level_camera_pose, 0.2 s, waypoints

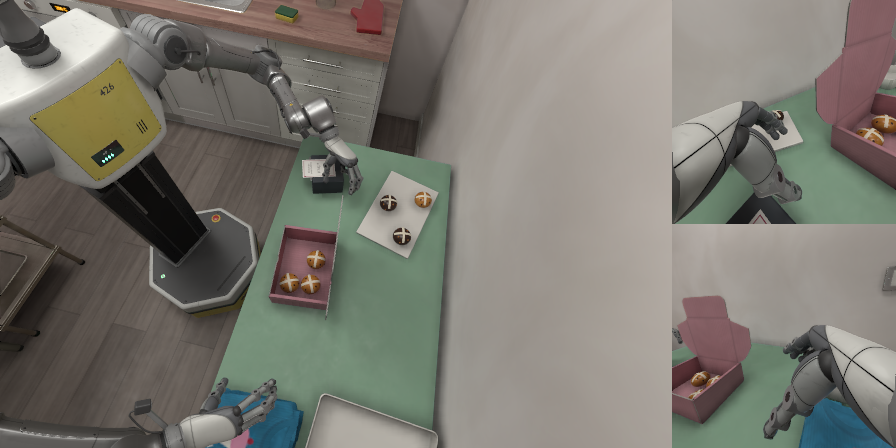R -155 797 1, 31 71 63, 94 -31 -12, 104, tips 9 -10 133, 25 112 135, 6 113 135, -11 113 131. L 57 852 579, -9 89 -44, -88 14 45, 81, tips 11 -2 134, 26 -100 136, 7 -100 135, -11 -43 71. Base. Camera 976, 5 89 45, 100 -6 0
R461699250531571563594469488104t500500500i500500500m500500500r500500500 L514713395491589456412514545081t500500500i500500500m500500500r500500500 B500500500

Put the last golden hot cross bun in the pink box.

L529714397495589455408514536081
